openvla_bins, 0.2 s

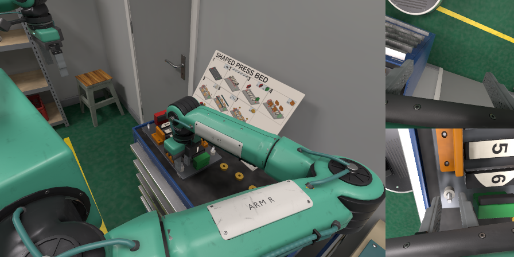R -33 116 707, -5 77 64, 75 -40 53, 27. L -443 -202 701, -5 77 64, -73 -47 50, 110. Base. Camera 593, 5 -76 -64

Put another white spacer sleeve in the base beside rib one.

145 131 102 128 130 130 62 128 128 128 128 128 128 255 128 128 128
